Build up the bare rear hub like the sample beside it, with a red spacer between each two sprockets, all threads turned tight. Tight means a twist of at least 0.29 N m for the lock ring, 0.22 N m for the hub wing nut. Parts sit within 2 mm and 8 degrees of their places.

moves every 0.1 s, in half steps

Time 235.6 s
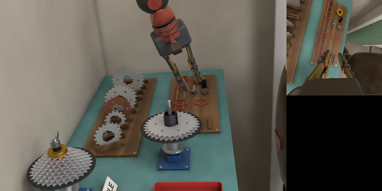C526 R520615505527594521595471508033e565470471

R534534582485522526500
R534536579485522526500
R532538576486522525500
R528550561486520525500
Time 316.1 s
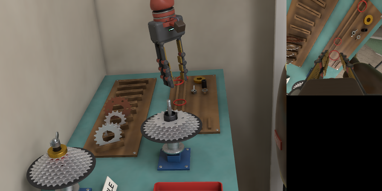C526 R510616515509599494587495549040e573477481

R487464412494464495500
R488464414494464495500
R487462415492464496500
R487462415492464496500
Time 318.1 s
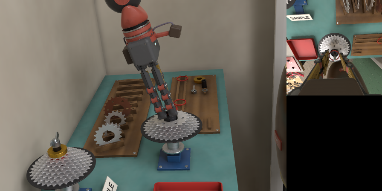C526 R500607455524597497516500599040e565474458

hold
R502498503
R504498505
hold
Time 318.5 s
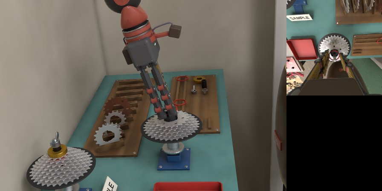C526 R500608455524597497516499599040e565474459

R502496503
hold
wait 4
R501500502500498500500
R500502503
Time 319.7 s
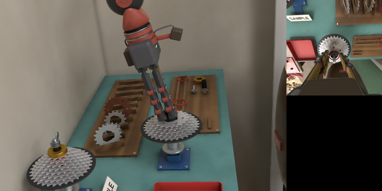C526 R500609456522598497515500599040e565474459

R510500500504500515500
R507502500503500520500
R506502501504500525500
R506504501503500528500
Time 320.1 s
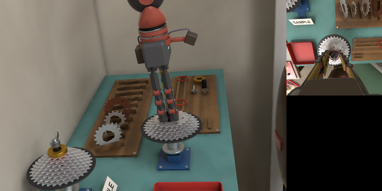C526 R501610456506600500515499599040e574472458

R504506502503500520500
R504508502
hold
hold
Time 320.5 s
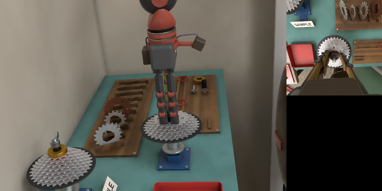C526 R502612455500600501515499599040e578471458

hold
hold
hold
R501498502
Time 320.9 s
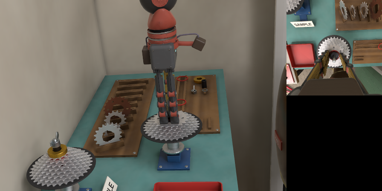C526 R502612456499600501515499599040e578471458

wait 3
R504498502500500500510
hold
hold
R501496502
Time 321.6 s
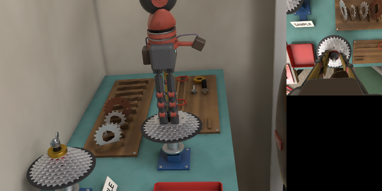C526 R502612456500600501515499599040e578471458

hold
hold
hold
hold
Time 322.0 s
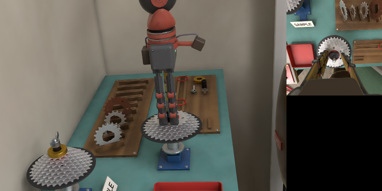C526 R502612455500600501515499599050e578471458

R504488502
R502472503500498500500
R500448503500494500500
R498426504500488500500
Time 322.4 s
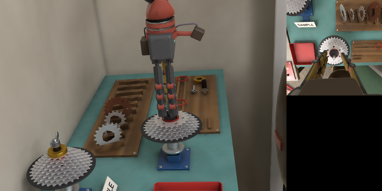C526 R501606456500600501513499599051e581469458

R481424512497484500500
R454438525497484500500
R431474534499482498464
R421516539499482498500
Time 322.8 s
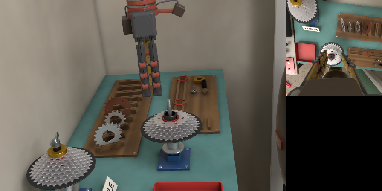C526 R493594460500600499500501600050e579466459

R420542540500482500500
R424550539501482502500
R427548539500482503500
R427548539498482504500
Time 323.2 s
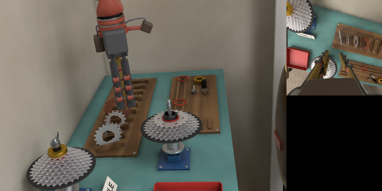C526 R473606469501600498485502599035e560475463

R426548538500482503500
R432548536500484503500
R448542527500488503500
R475538514501492504500
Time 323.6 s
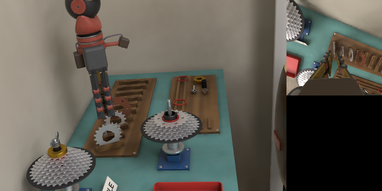C526 R459617475502600498475503597014e545486467

R494524505501496504500
R504510502
hold
hold
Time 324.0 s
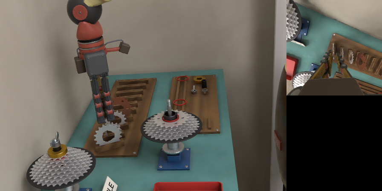C526 R459619476500600498473502596014e544488467

hold
hold
R502496499
hold
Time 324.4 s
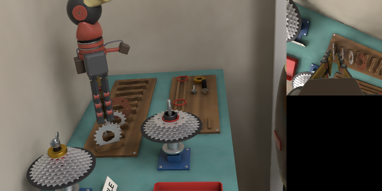C526 R459619475500600498473502596015e544488467

hold
hold
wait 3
R504510499
R503522498503500500500
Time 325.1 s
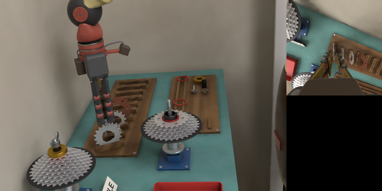C526 R459621475500600498474502596015e543489467

R503528498
R500524497503502500500
R504514499
hold
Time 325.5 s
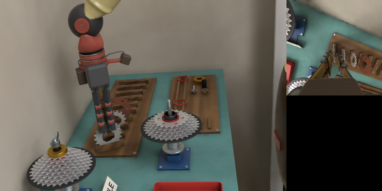C526 R459626475501600500474500597014e541492466

hold
R503496500500500500486
Re500514500
hold
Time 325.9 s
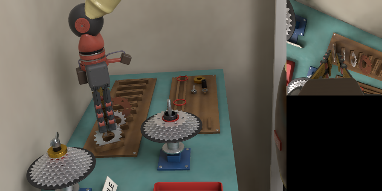C526 R459626475500600500474500597015e542492466

hold
hold
hold
hold
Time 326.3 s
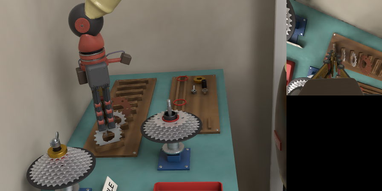C526 R459626475500600500474500597001e542492466

hold
hold
hold
R501494502
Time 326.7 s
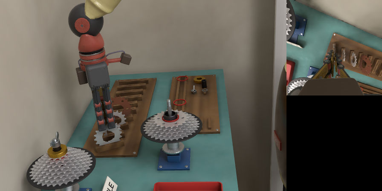C526 R459626475500600500474500597001e542492466

R501478502
R503462500501500502500
R505448496508502501500
R507442492517504500500
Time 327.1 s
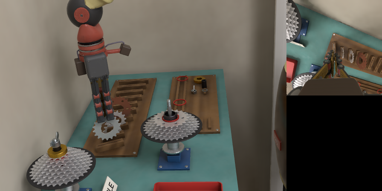C526 R459619474500600503475497597001e545488465

R509446486527508500500
R516452481534510499500
R523460478538510497500
R529464476538512497500
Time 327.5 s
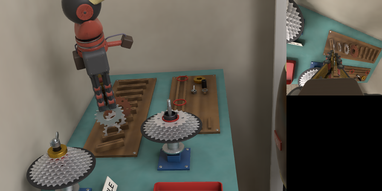C526 R463609470501597526481475595001e549483456

R532470473537512500500
R537474473536510501500
R541480472537510500500
R541482472536512498500
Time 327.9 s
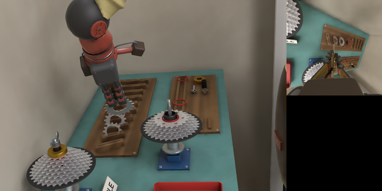C526 R471604463505584554490447584001e552483446

R540486473536512498500
R541486475536512498500
R541486475536512498500
R541486475537512500500
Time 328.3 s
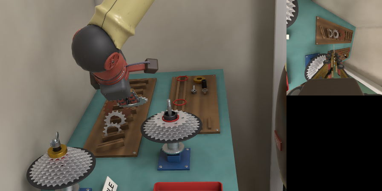C526 R480601457511567573496427568001e550488436

R539488476537510500500
R540488477536510498500
R540488477536512498500
R540490477536512498500
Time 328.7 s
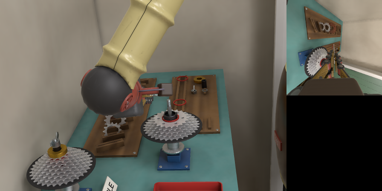C526 R488599451517545588501411545001e546496427

R542492479536512498500
R540494480536512498500
R540506483537512500500
R538522484534510499500
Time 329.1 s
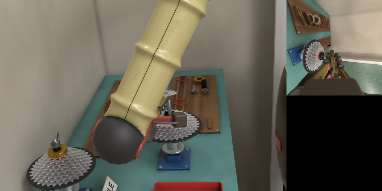C526 R496599446525520595503402520001e542507418

R527540490524508499500
R516548495514506499500
R508548501
R505540504
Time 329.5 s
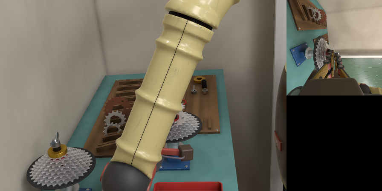C526 R499610445529510595503401510001e537521413

R505520504
Re503522500
hold
R501496502
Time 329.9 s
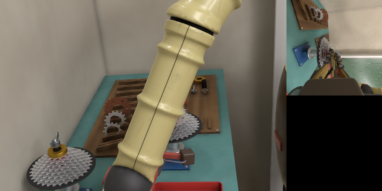C526 R499612445528511595504401510001e537523414

hold
hold
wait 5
R502496503
hold
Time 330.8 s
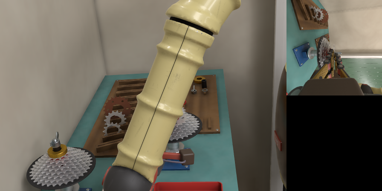C526 R499612445529511595503401510001e537523414

hold
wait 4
R502496503494500502500
R504496505482500506500
R504496505479502508500
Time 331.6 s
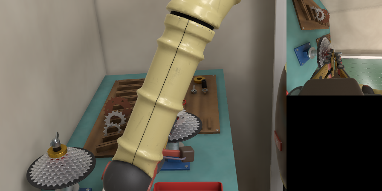C526 R499612445528517594505401516001e538520415

R502498503
R503502500496500501500
R502506499
hold
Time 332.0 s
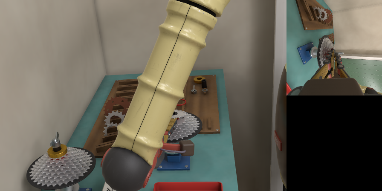C526 R499612445528523593507403522001e539517416

R501498502
hold
hold
R501496502500500500509
hold
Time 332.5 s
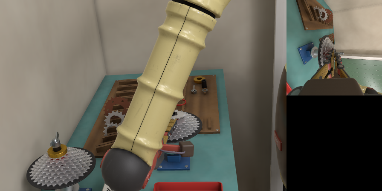C526 R499613445528523593507403522001e539517416

R502496499
R500494490
R496490478
R492480469498504504500
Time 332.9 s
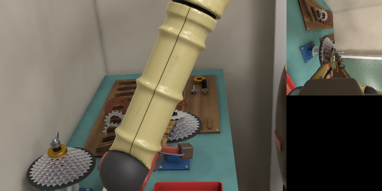C526 R498612443528523593507403522005e539518414

R490466467496508508500
R493436488491514514500e508462514
R499414516487520520500e521436539
R509422556485522524500
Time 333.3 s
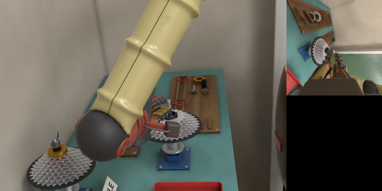C526 R497598441535534587522406527005e542508418

R516450588485524524500
R518484601485524524500
R516508605485524524500
R517520607485524524500
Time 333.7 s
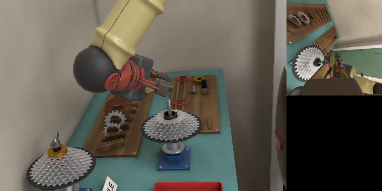C526 R500596463542550575543416532005e547495435

R519520606485524524540
R520520607486524525540
R520520607485522526540
R520522607484522525540
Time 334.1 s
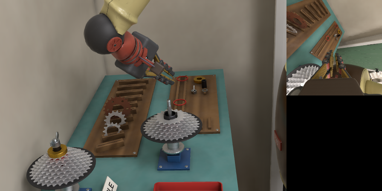C526 R503601486544566561564429531010e553488451

R520522607485522524540
R520522607486522525540
R519522608486522525533
R521522609486522525500
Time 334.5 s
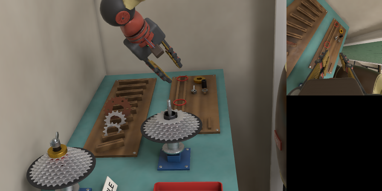C526 R507606507541578547578443526039e559485465

R521522609486522525500
R520522607485522526500
R522522606485522524500
R522522606486522525500
